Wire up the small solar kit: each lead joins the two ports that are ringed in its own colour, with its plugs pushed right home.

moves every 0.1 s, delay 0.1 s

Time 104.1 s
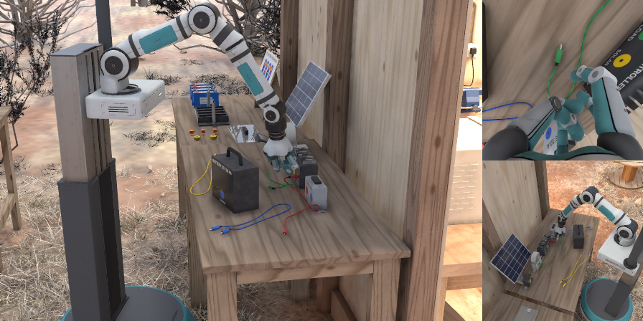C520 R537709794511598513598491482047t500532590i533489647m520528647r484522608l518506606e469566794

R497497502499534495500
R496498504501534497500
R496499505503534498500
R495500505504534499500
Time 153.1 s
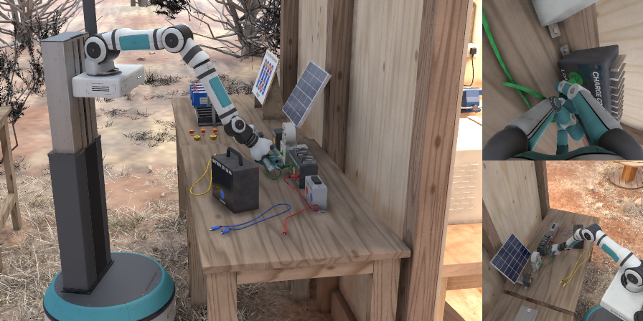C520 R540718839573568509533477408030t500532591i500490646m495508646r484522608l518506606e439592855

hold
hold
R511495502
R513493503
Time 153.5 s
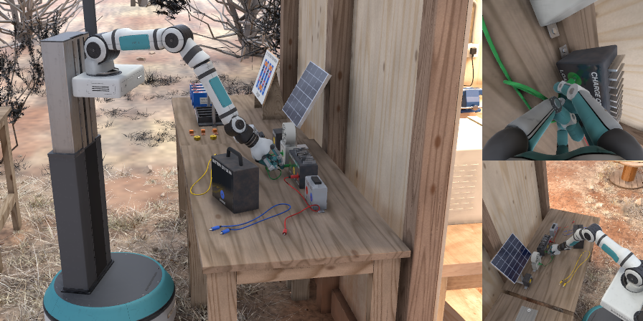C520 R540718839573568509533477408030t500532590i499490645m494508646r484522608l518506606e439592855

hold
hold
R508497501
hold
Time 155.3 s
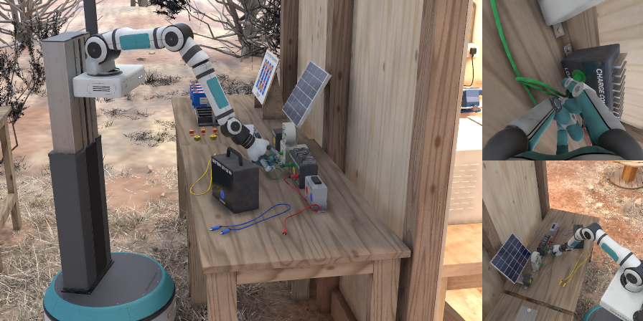C520 R537718839574567509533477408034t500532590i513494651m508514651r484522608l518506606e439591854

Ri509499500m506506500
Ri508498500m506506500
R499499500i508497500m505507500
Ri508497500m505507500
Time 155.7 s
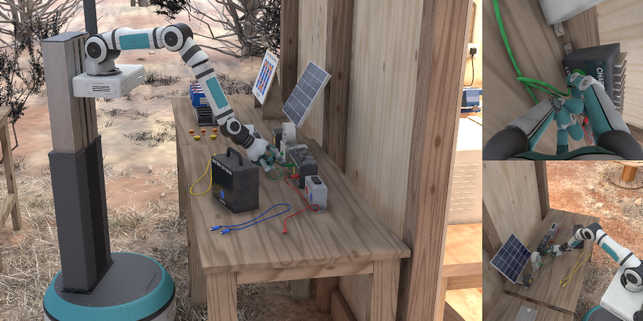C520 R537718839574567509533477408039t500532591i522493651m514519652r484522608l518506606e439591854

Ri508497499m505507499
Ri508497499m505507499
Ri508497499m505507499
Ri505499498m503504498
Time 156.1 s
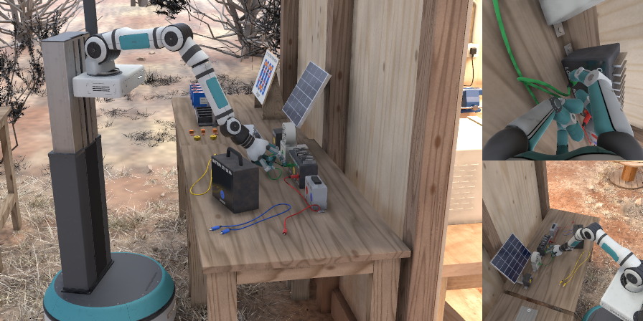C520 R537718839574567510533477408046t500532590i532489650m520528651r484522608l518506606e439591854

Ri501500498m501501498
R498497500i498501497m499499497
R492487501499500501500m498498497
R484476504498499503500
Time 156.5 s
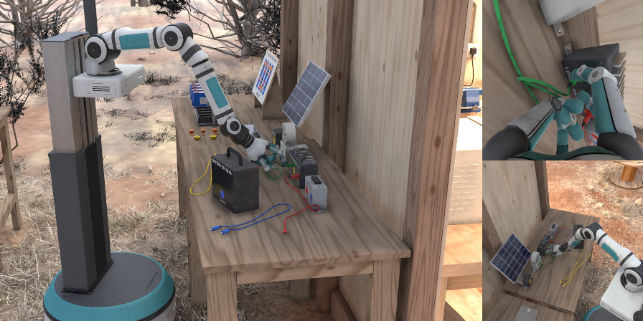C520 R536717839573567509533477408048t500532591i534489648m521529648r484522608l518506606e439590854

R471473513493495508500
R459478522489492512500
R452485529489489513500
R449492532490488513500
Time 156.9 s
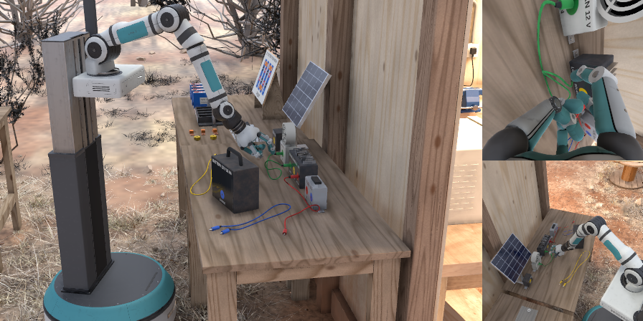C520 R522708845564577507543471415046t500532590i533490647m520528646r484522608l518506606e435573858

R448497532493486510500
R448500532496484508500
R447503531500481506500
R448506529503478504500
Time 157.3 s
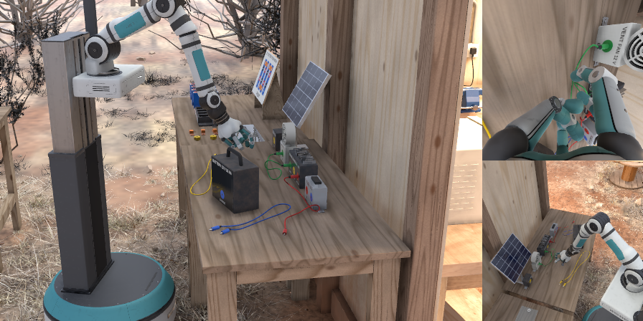C520 R502706857553584510561470427047t500532590i533490647m520528646r484522608l518506606e430560864

R452508527506476502500
R457509524509476501500
R464511519510478501500
R470514514509482501500
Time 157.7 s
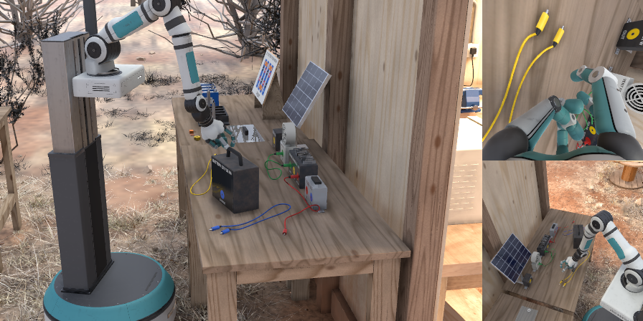C520 R480710870542584535585478453046t500532591i533489647m520528646r484522608l518506606e428559860

R480516509507488501500
R489515505504494501500
R495509502502498500500
hold
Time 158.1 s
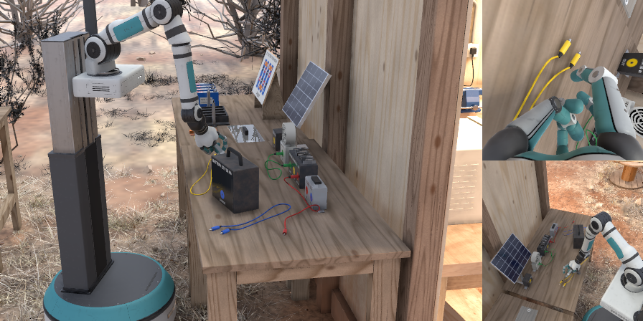C520 R473716874534581547592482465047t500532590i533489647m520528646r484522608l518506606e430566854

R499500500
hold
hold
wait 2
R504492503493500500500
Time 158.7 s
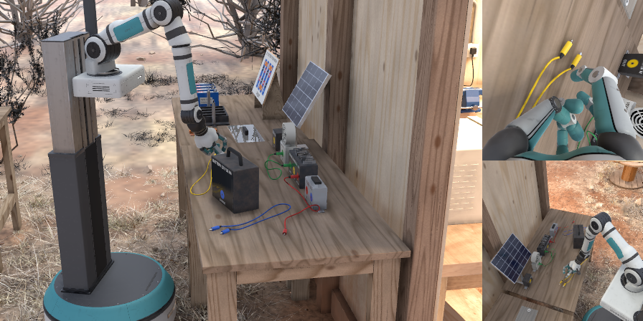C520 R473717874534581548592482464046t500532590i533489647m520528646r484522608l518506606e430567854

R509484507486499500500
R515481515480496500500
R519484521478493501500
R515491519488487500500
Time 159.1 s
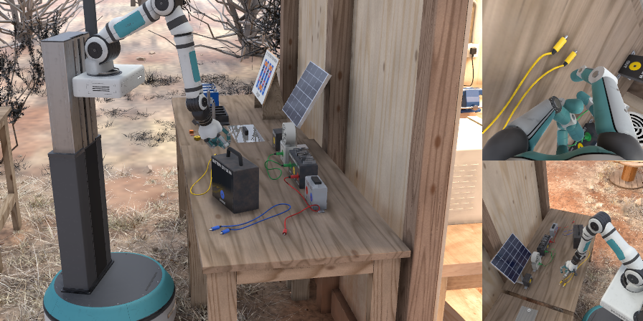C520 R478711878533590530593475473047t500532591i533489647m520528646r484522608l518506606e429559864

R509498512501482500500
R505504506510481501500
R502506505514482503500
R499507505514484504500
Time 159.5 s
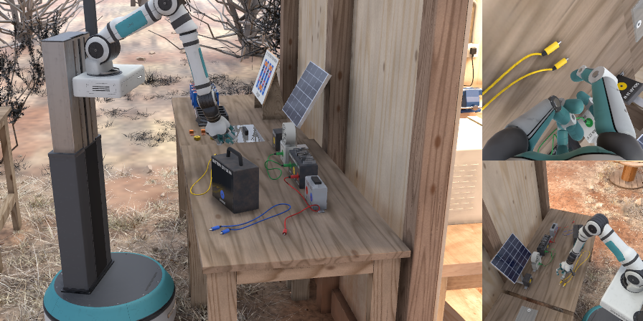C520 R482711884524589539597476497046t500532591i533489647m520528646r484522608l518506606e431559869

R497508503513486505500
R496511500510490504500
R497512499506494503500
R498508499503498501500
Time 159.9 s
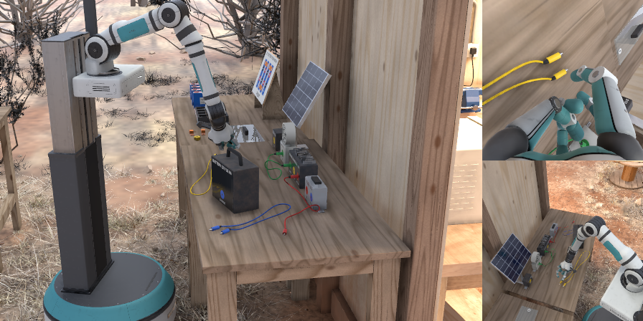C520 R481715885509582557598482511047t500532590i533489647m520528646r484522608l518506606e435570863

hold
R499499500
hold
hold
hold
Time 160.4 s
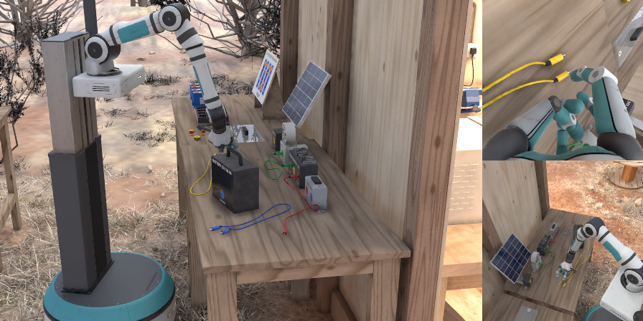C520 R481717886508581558598482512046t500532591i533489647m520528646r484522608l518506606e436573862

hold
R497507499
R496515498
R495519497
R496517497
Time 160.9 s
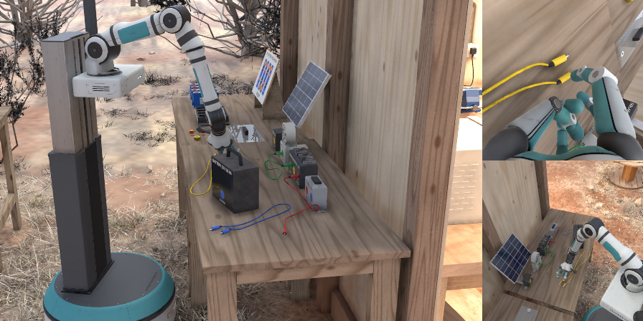C520 R480720885508581558598482512047t500532590i533489647m520528646r484522608l518506606e437575861

R497514498
R498510499
R499505500
hold
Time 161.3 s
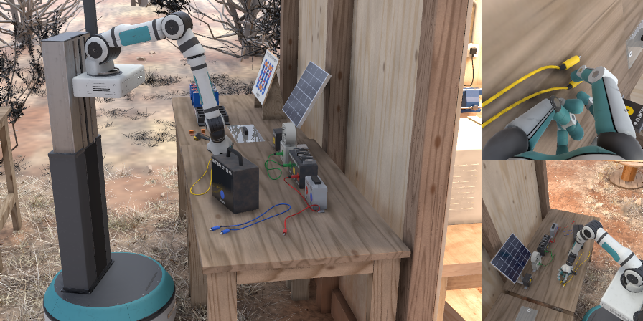C520 R479727884508581558598482512046t500532591i533489647m520528646r484522608l518506606e438581860

hold
hold
Ri492502501m496493501
hold
Ri492502501m495493501
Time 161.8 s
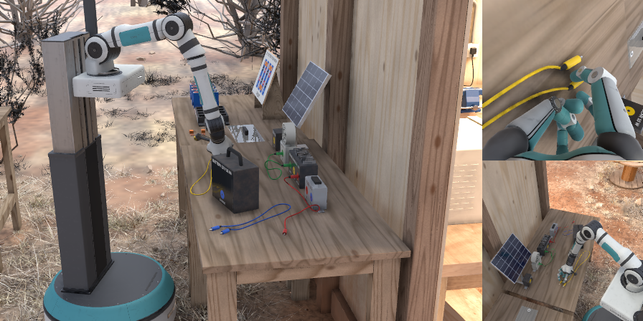C520 R479727885508581558598482512045t500532591i530490647m519526647r484522608l518506606e439581860

Ri492503501m495493501
Ri492503500m495493501
Ri492503500m495493500
Ri491503499m495493500
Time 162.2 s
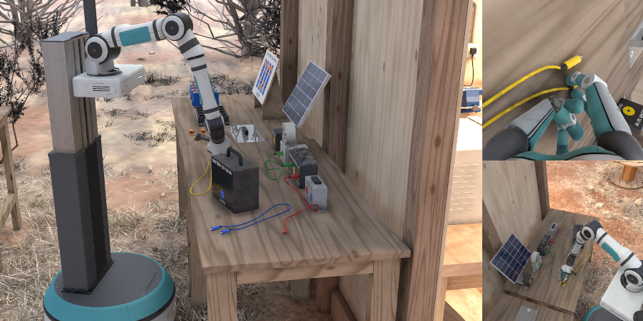C520 R479727885508581558598482512038t500532591i521493649m513518649r484522608l518506606e438581860

Ri492503500m495493499
Ri492503499m495493499
Ri491504498m494492498
Ri489504496m494492497
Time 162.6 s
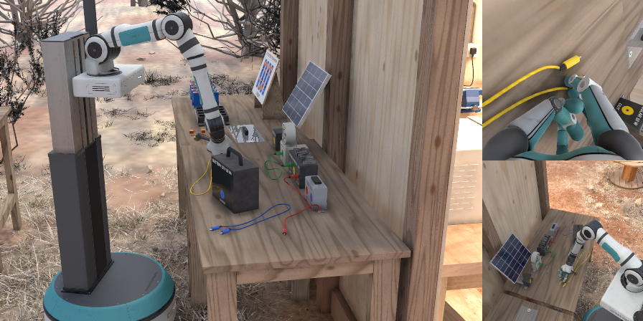C520 R479726885508581558598482512036t500532590i518494651m511515650r484522608l518506606e438581860

Ri490504496m495492497
Ri492503497
hold
hold
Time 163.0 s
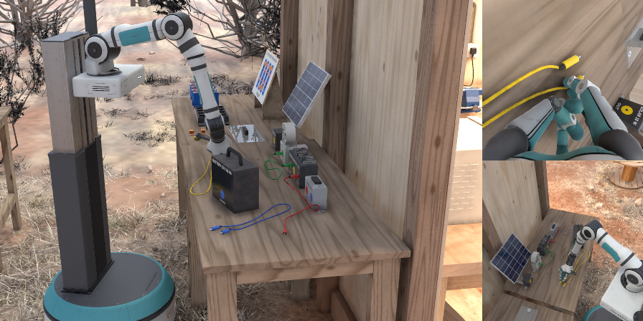C520 R479726885508581559598482512034t500532591i516494650m509514650r484522608l518506606e438581860

R500488497498501500500
R503473494496505500500
R511464485492512499500
R518464475488519498500i496504498m501496499
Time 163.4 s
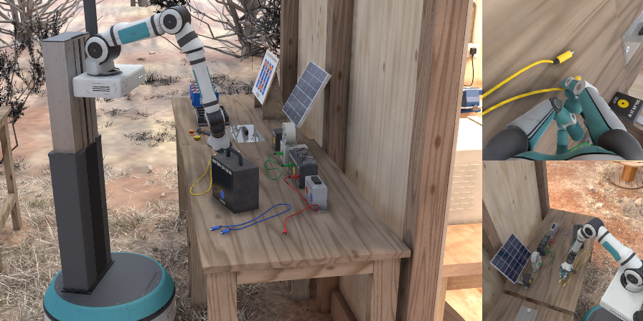C520 R481719883512583555598482507032t500532590i512493649m506512649r484522608l518506606e437575860

R523468468487524497500i495504498
R525473464487526497500
R525477462489526497500i495504498
R526480462491525496500i495504498
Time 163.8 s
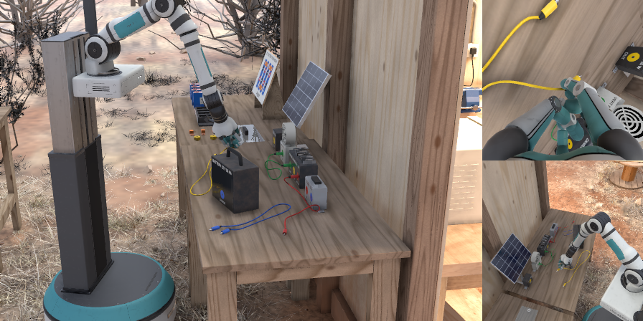C520 R492706868531590530594476476032t500532591i510494649m506512649r484522608l518506606e430560863

R527484461493524496500
R529489460496523496500
R529498459500521496500
R529507459503520496500
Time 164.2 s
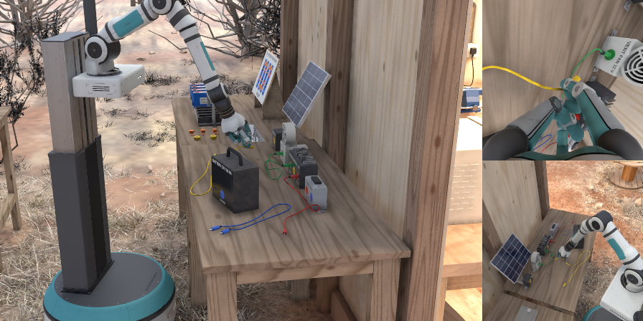C520 R505701850543590510578468447032t500532590i509494650m505512649r484522608l518506606e428557862

R528514460505519496500
R528519460508518495500
R528523462511517495500
R527524465512516494500
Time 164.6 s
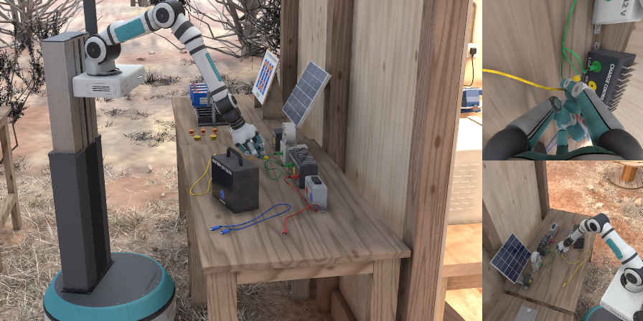C520 R518708833550586506558471424032t500532591i509494649m505512649r484522608l518506606e432569855

R527520473511513495500
R527516482509510495500
R524510490505506497500
R519505497502503498500
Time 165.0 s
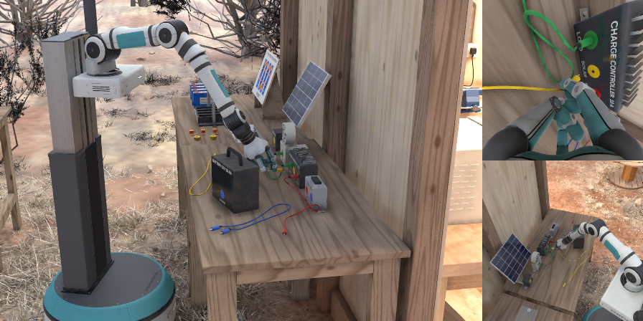C520 R531717822557582509541481411032t500532590i509494649m505512649r484522608l518506606e435587848

R511501501
hold
R499499500
hold
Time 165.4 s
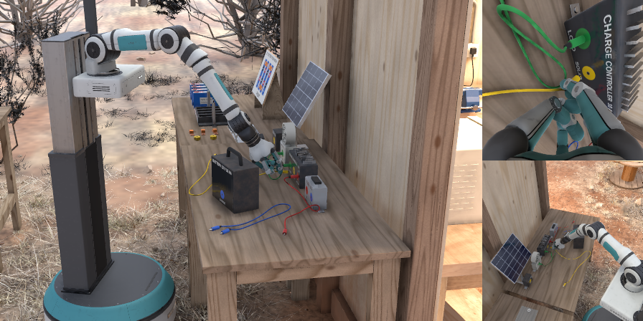C520 R535717822558581509540481410032t500532591i509494649m505512649r484522608l518506606e436592848

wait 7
R499499501
hold
hold
hold
R501499501501503497500
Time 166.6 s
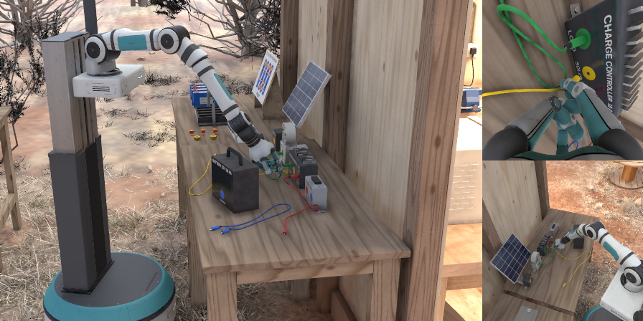C520 R535718822558581509540481410032t500532591i509494649m505512649r484522608l518506606e436592848

R503498502501506494500
R504498502501505495500
R504499502501504496500
R504499501
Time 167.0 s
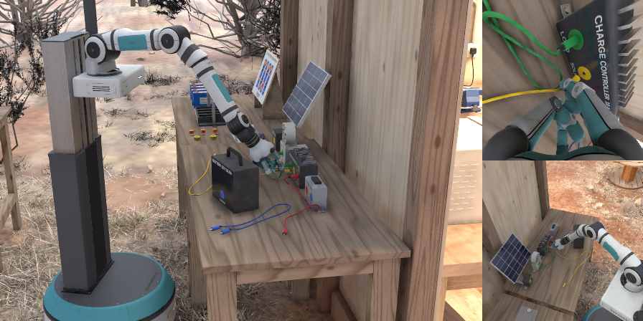C520 R537717823563577506533480408032t500532590i509494649m505512649r484522608l518506606e436592848

R503499501
R503498501
R503499501
R504499501500499498500
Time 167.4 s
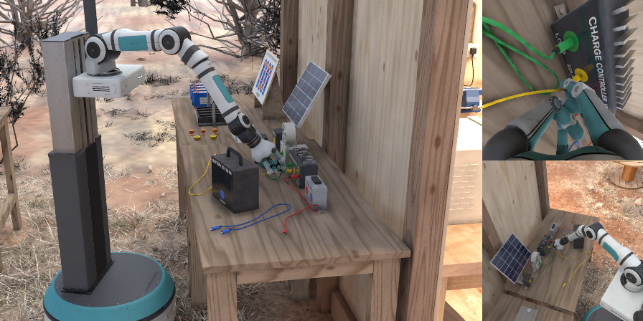C520 R539717823564577506531480407032t500532591i509494649m505512649r484522608l518506606e437593849

R505499501500499495500
R505499501501498491500
R506500501502497488500i498504499
R507500501501497488500i498504499m507498501
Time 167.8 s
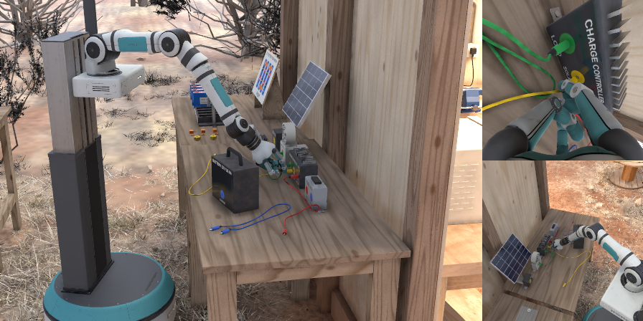C520 R541717823570571508532479407031t500532590i504493647m500511647r484522608l518506606e437595848

R507499501501498489500i498504500m509499503
R506498501i502504501m511501504
R505497501500499497500i504503502m513501505
Ri506502503m514502505
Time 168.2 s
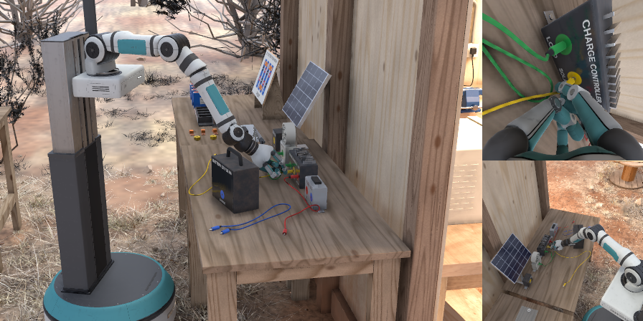C520 R542718823578562510531477408031t500532591i499492646m497510646r484522608l518506606e436600846

R504497502
hold
hold
Ri509502505m497497498
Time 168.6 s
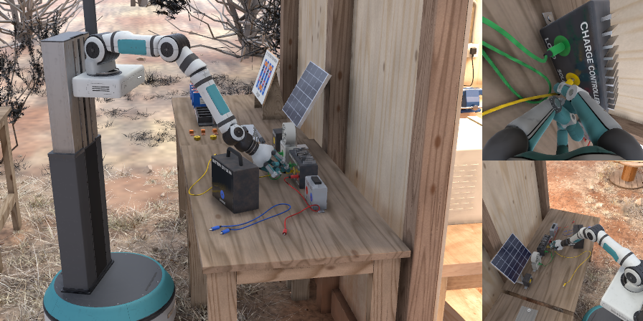C520 R543717824578562511531476408033t500532590i498491645m508513651r484522608l518506606e436600846

Ri504502502m489494495
R497500500i495503497m497495499
R495500500i490503495m501496500
R495500500i490503495m503496500
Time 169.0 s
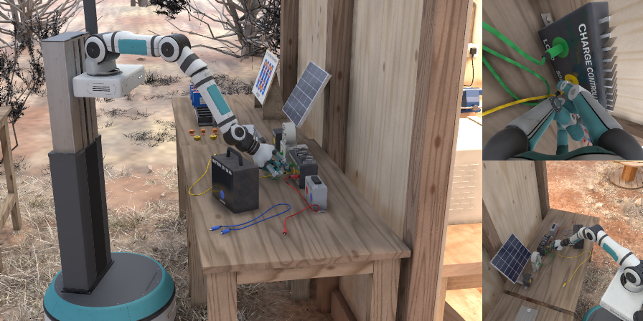C520 R543717824578561511531476408032t500532591i503493648m506511650r484522608l518506606e437600847

Ri491503496m499495499
hold
hold
hold
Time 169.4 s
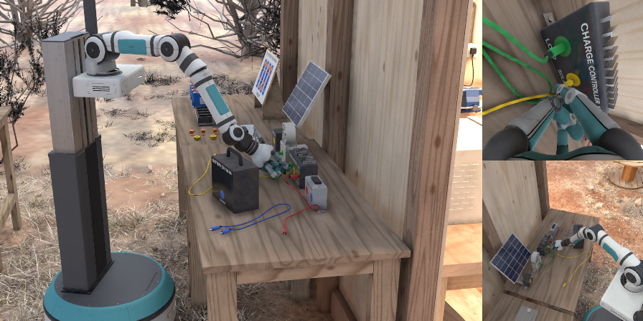C520 R542717824578561511531476408032t500532591i496493646m508509651r484522608l518506606e436599846

Ri508497503m505507501
Ri509502503
Ri510505503m504507501
Ri511508502m504507501
Ri511508502m505507500
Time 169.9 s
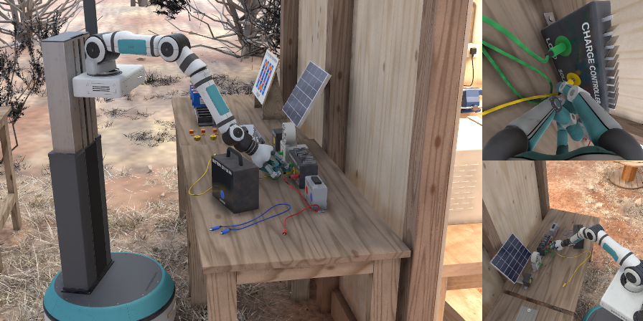C520 R542718824578561511531476408036t500532590i502494647m512515652r484522608l518506606e436599846

Ri510504501m505507500
Ri508497501m505507500
Ri505488501m504505499
Ri505490501
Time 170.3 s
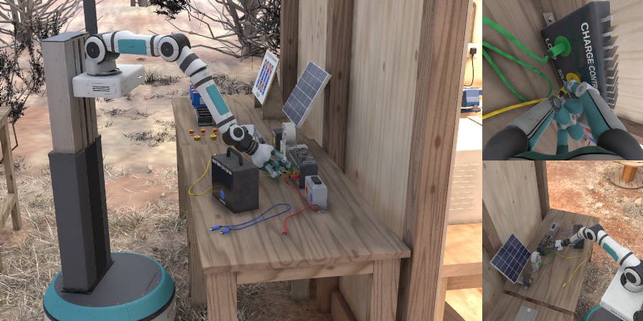C520 R542717824578561511531476408042t500532591i513500649m517522652r484522608l518506606e436599846

Ri507494500m503505499
Ri509500500m503505498
Ri509501500m503505498
R499498500500500501500i509500499m501502498
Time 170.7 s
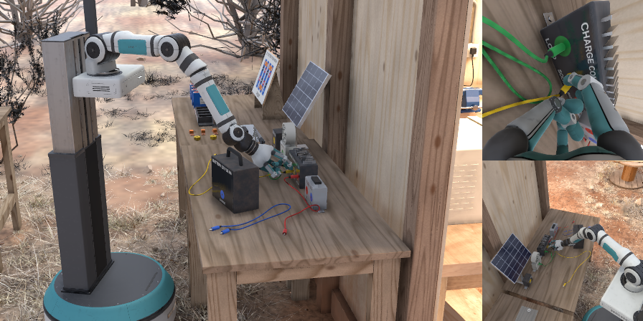C520 R542717824578561511531476408046t500532590i520490649m520527650r484522608l518506606e436599846

R499492500499499505500i508499499m500500497
R499486499498499510500i508498499m499499498
R499484498498499512500i506498498
R500486498499499511500
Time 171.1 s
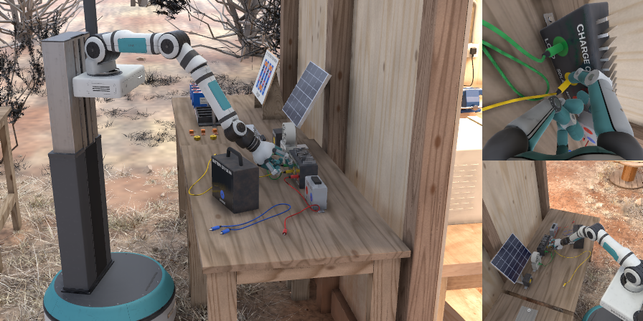C520 R542715823573567511534477409047t500532591i529490648m521528647r484522608l518506606e436596847

R499488499499499510500
R499489499498499509500i501500500
R499490498499500507500
R499492498499500505500
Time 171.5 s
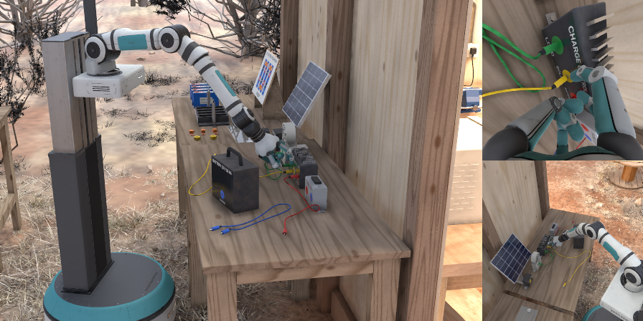C520 R542710823562578510539480410046t500532590i533489646m520528647r484522608l518506606e436591849

R498495500499500503500
hold
hold
hold
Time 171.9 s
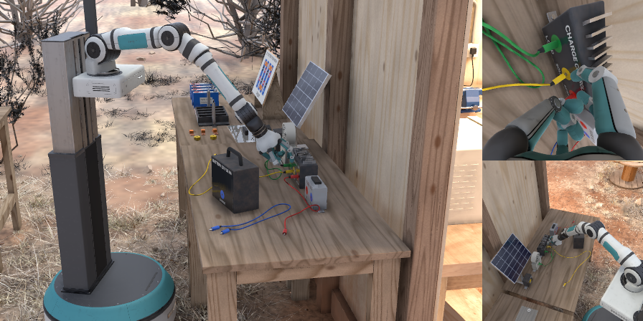C520 R542708822558581509539481410046t500532591i533489647m520528647r484522608l518506606e436589849

hold
R499499500
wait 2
R496508500501498498500
R494516499501497495500
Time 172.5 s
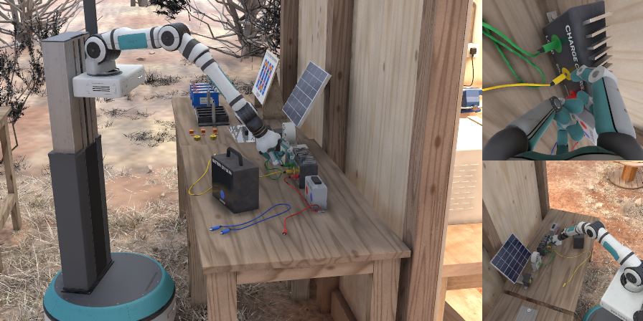C520 R542708822559581509540481410046t500532590i533489647m520528647r484522608l518506606e436590849

R493520498501496494500
R493518498501496494500
R494516499501497494500
R495514500501497495500
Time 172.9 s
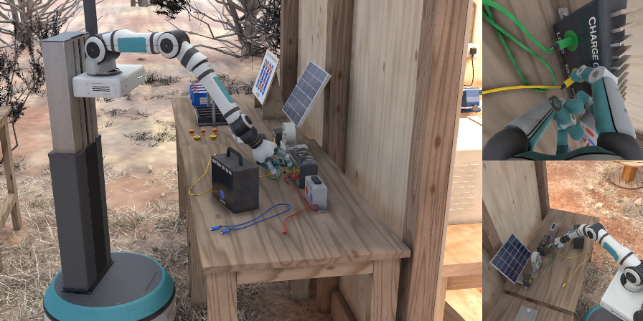C520 R540717822564575514543480412046t500532591i533489647m520528647r484522608l518506606e436596846

R496508500
hold
R499498500500500499500
hold
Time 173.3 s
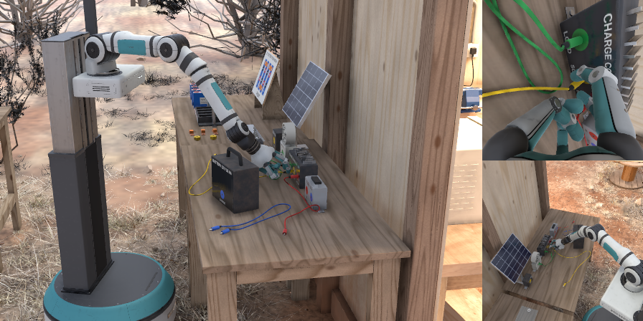C520 R539720822566573516544479413046t500532590i533489647m520528647r484522608l518506606e436600845

hold
Ri490503500m494492500
Ri492503501m495493501
Ri492503501m495493501
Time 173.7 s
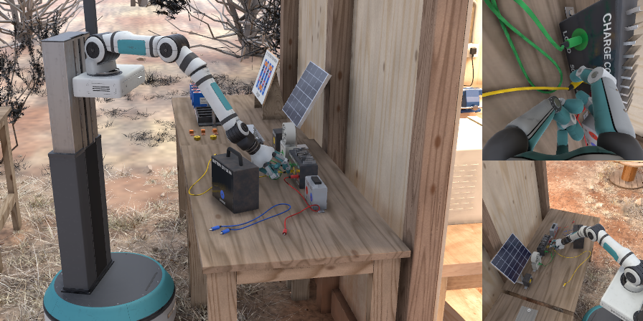C520 R539720821567573516544479413044t500532591i529490647m518525647r484522608l518506606e435600845

Ri492503501m495493501
Ri492502500m495493500
Ri492502500m495493500
Ri492502500m495493500
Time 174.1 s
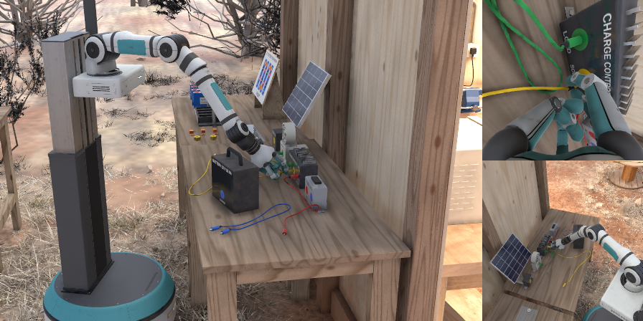C520 R539720821567573516544479413037t500532590i520493648m513517648r484522608l518506606e436600845

Ri492503500m495493499
Ri492504499m495493499
Ri493505499m496493499
Ri493507498m497492499
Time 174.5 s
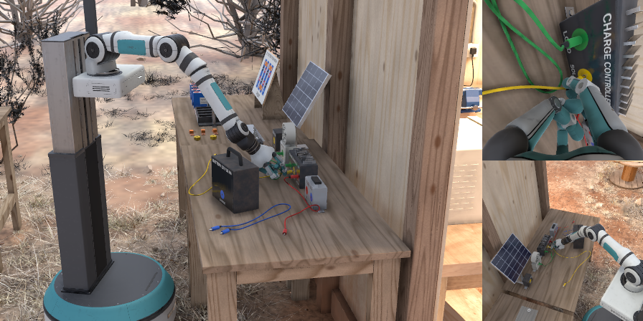C520 R539720821567573516544479413033t500532591i513494649m507512649r484522608l518506606e435600845

Ri492509497m498489497
Ri494508497m499488496
R501497502500501499500i495508497m500489496
R503496503501502498500
